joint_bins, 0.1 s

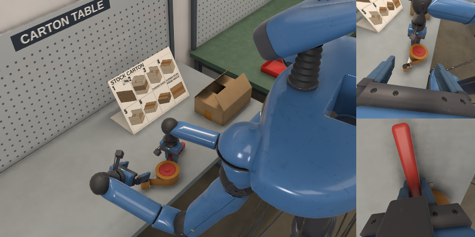R joints -11 19 75 0 -94 99, 543 -130 17, 0 -1 -100, -100 -3 0, 26. L joints 12 18 95 60 -111 103, 533 126 220, 3 -82 -57, -100 -2 -2, 93. Torso joints 763. Base. Camera -123 803 1348, 41 -61 -68, -84 -54 -2

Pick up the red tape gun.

128 128 137 128 119 128 1 128 128 128 128 128 128 255 128 128 128 128
